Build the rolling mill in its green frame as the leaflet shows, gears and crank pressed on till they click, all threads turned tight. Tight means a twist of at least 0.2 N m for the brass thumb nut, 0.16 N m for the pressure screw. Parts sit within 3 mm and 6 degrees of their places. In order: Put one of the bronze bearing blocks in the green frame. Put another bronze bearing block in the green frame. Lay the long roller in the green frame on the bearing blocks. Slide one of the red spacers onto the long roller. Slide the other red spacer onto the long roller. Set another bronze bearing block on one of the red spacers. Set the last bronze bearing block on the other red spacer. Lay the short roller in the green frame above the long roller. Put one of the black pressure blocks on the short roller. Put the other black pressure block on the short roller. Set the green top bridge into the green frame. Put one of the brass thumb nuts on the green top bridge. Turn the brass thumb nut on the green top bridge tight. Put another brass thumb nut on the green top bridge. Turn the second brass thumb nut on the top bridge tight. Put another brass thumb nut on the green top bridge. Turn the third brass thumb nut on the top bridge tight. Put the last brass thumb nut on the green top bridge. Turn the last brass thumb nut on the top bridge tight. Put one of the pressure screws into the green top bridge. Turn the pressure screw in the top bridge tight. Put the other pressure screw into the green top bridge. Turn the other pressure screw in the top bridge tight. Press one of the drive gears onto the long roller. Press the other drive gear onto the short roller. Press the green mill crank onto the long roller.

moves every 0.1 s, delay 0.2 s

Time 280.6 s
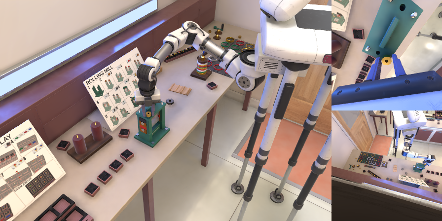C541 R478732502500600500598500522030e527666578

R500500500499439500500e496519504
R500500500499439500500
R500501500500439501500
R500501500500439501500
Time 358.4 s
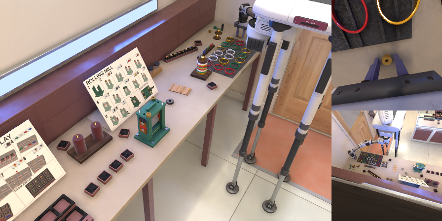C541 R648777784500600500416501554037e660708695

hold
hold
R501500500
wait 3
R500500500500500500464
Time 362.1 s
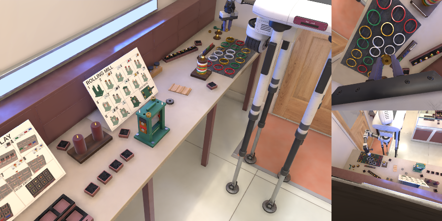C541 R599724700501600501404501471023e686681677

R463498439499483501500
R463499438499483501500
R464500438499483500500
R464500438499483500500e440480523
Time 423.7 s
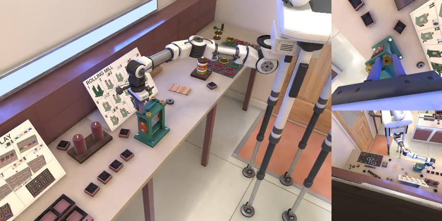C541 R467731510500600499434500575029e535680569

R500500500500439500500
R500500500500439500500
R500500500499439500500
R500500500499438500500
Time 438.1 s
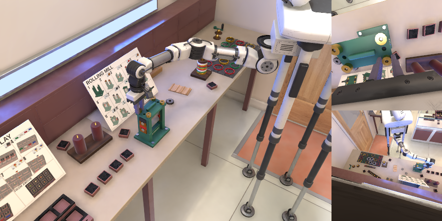C541 R467732510500600499434499425024e534683570

R500500501501558499500
R500500501501558499500
R500500501501558500500
R500500501500559500500
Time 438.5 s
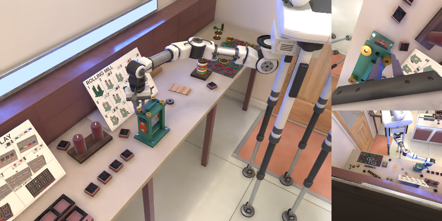C541 R467732510500600499400500497024e535682570

R501500501500559499500
R501500501500558499500
R501500501501558499500
R501500501501558499500
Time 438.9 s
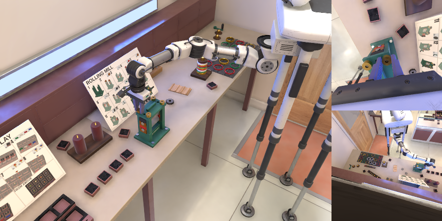C541 R466732510500600499424500565024e535681570

R501500501500558499500
R501500500500558500500
R501500500501558499500
R501500500501558499500
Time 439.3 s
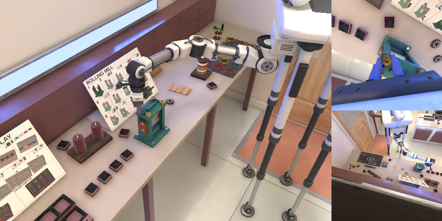C541 R466732510500600499506501600024e535680570

R501500500500558499500
R501500500500554500500
R501500500500535500500
R501500500500515499500
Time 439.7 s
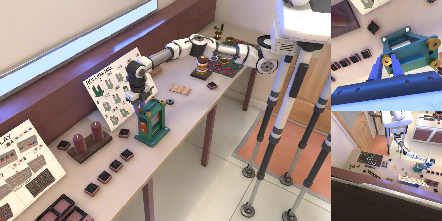C541 R466732510500600499577501563024e535678569

hold
hold
R501500500500501500510
R501500500500500500506
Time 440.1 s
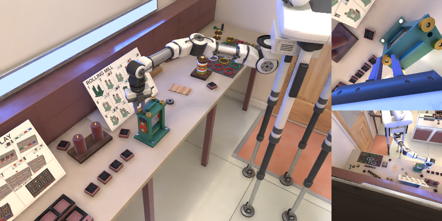C541 R466732510500600499593501537024e535678569

hold
hold
hold
hold
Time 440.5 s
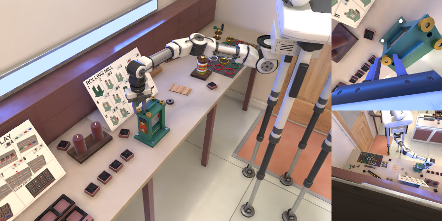C541 R467732510500600499593501537034e536677570

hold
hold
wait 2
R500487502500499500500
R503474505500496500520
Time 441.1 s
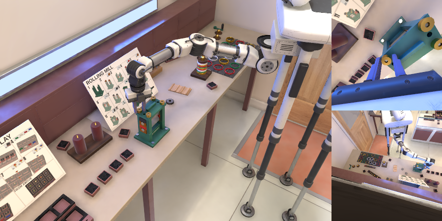C541 R467732510500600499593501537030e535678569

R511466516500487500500
R520469529500477499500
R525472537499470499500e511486547
R527475539499468498500e513490547
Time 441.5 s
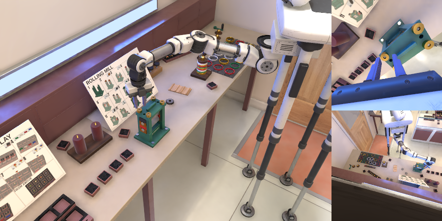C541 R468725511500600499591501541030e537673572

R527477540499468498500
R525480542500468498500
R522483545500467499500
R518486546499467498500
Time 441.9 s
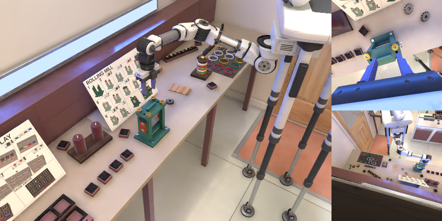C541 R480713528502600498563500578050e543668591

R514490548500468498500
R511494550500468498500
R508496552500468498500
R506498553500468498500
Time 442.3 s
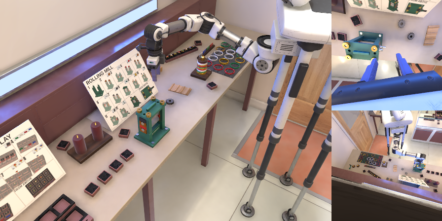C541 R487707546504600499522500598050e550666607

R504500554501468499500
R503501554501468499500e520502525
R502503553500468498500e521498522
R501506552500468498500e519501520
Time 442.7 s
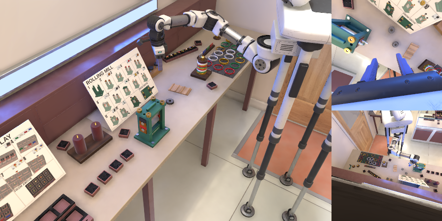C541 R490706565505600501482500598050e558669620

R499511550501468499500
R496515548501467500500
R494519546501467500500e514503514
R493522545501468499500e512502511
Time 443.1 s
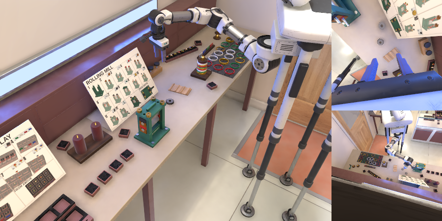C541 R491709590506600505436500577050e566670628

R492526543501468499500
R490531541501468500500
R488534541501468500500
R488534540501467500500
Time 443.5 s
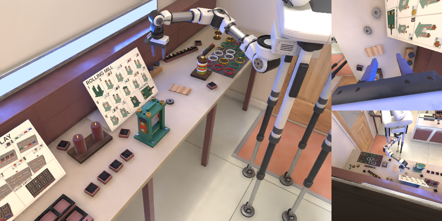C541 R489716606504600508411500545050e571673633

R489534540501467500500
R488534540501468501500
R488534539501468501500
R488534539502468500500
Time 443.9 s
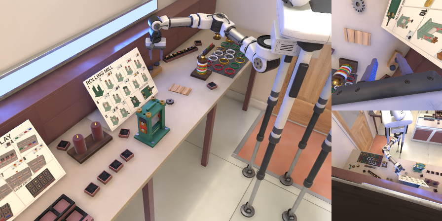C541 R484730623500600510400500500050e573682637

R489533538502469500500
R489531536501470500500
R491525529501476501500
R493518520501483501500
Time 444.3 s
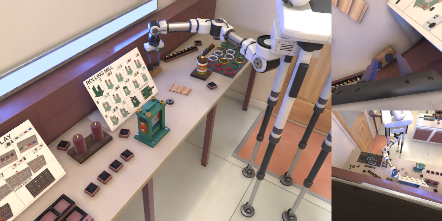C541 R479745641495599510412500452050e573690638

R497509510501491500500
hold
R500500500
hold
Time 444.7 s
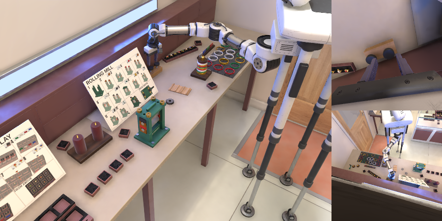C541 R477753651492599509428500431050e572694638

hold
R496508500
R492516501499500501500
R493521501
R496520501
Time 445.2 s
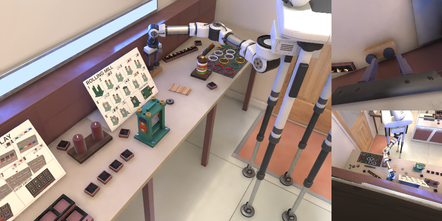C541 R476754651492599510428501431050e571695637

R498518500
R499515500
R500509500
hold
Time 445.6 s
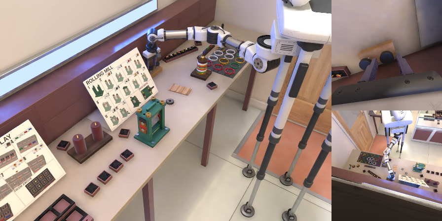C541 R474762651491599509428500431050e569699636

hold
hold
R500500500500500500460
R500500500500500500460
R500500500500500500460
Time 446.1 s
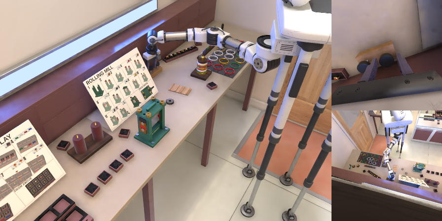C541 R474765651491599509428499431050e569700636

R500500500500500500460
R500500500500500500490
R500500500500500500490
R500500500500500500490
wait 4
R500487500
R500472499500499500500
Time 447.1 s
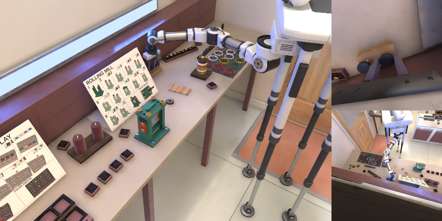C541 R474765651491599509428499431036e569700636

R500460494500498500500
R501456486500496500500
R502453472500491500500
R504452459500487499500
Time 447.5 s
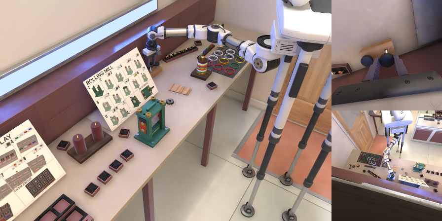C541 R474755650491599509429499430036e570696636

R505451453500485499500
R506451451499485499500
R506454448499485500500
R506459444499484500500
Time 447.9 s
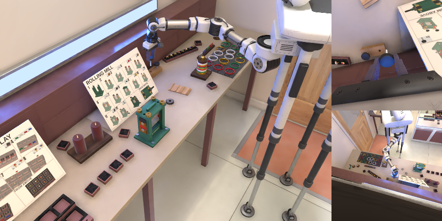C541 R475736635490599508441500419036e571685637

R507467440500484500500
R507474436500484499500e491490489
R508484433500484499500
R508492432499484500500
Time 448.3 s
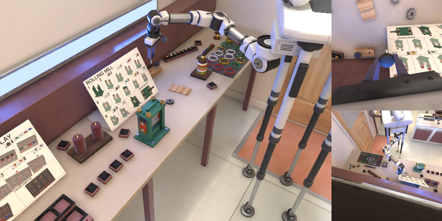C541 R477720616489599505458500409036e571676634

R508497431499484500500
R508498431499485500500
R508499431500485500500
R508500431500485500500
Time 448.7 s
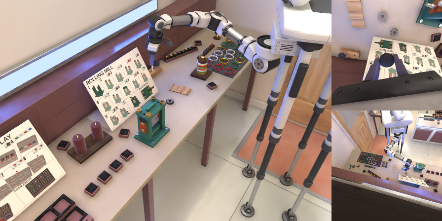C541 R481715588488599502479500402036e565674629

R509500430500485500500
R509500431499485500500
R508500435499486500500
R507500442500487500500
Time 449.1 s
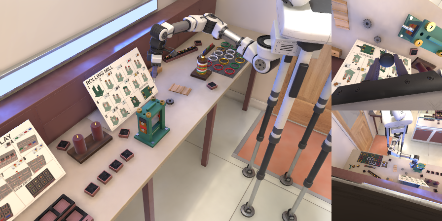C541 R484714556488599500504500400036e555673618

R505500454500490500500
R504499468500493500500
R502500484
R501500495
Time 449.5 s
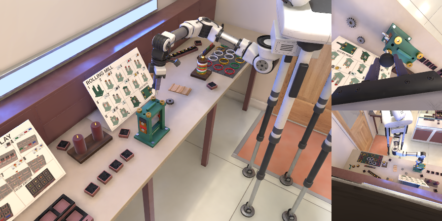C541 R487715534488599498520500402036e547673605

hold
hold
R500500500500499500500
hold
hold
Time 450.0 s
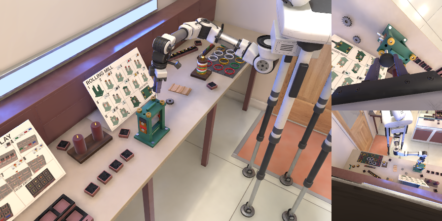C541 R487714528488599497524500403036e546673603

R501509500499500500500
R503518501
R503520501499501501500
R502515501
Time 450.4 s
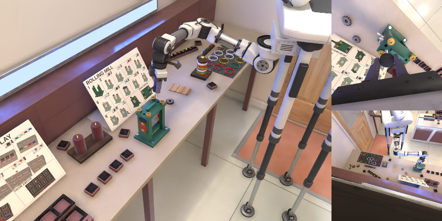C541 R487715528488599497525500403036e546673603

R501510500499500500500
R500507500
R500506500
hold
